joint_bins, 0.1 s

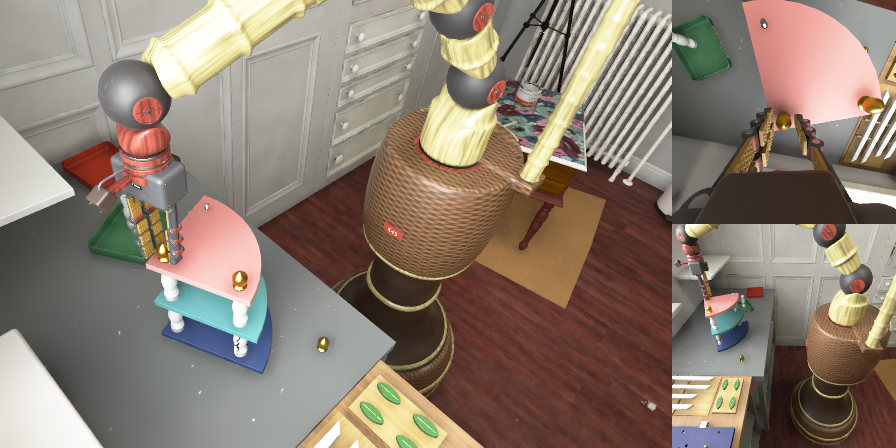R joints 10 38 13 65 0 64 155, 755 -125 1034, 0 0 -100, -27 96 0, 34. Torso joints 247. Base. Camera 994 368 1628, -59 -41 -70, -67 73 14

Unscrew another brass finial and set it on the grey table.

128 128 128 128 128 128 128 1 128 128 128 128
